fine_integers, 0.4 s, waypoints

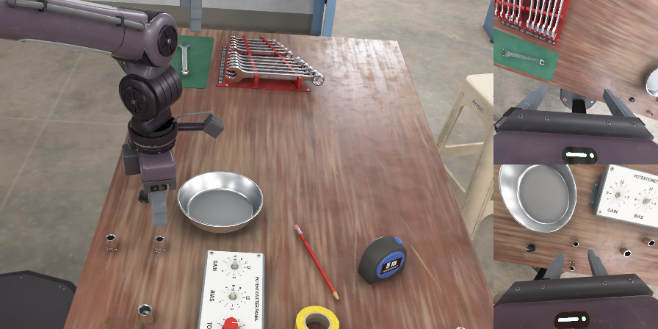R 376 -341 96, 1 0 -100, 0 -100 0, 46. L 504 87 221, 0 0 -100, 0 -100 0, 110. Camera 296 -1081 738, 23 77 -60, 97 -25 5
37583,-34051,9588,-31381,-18,-129,4638,50366,8694,22088,-31401,-1,29,11000

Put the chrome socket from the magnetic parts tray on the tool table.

37582,-34036,12997,-31416,-9,-48,11000,50422,8687,22054,-31406,2,13,11000
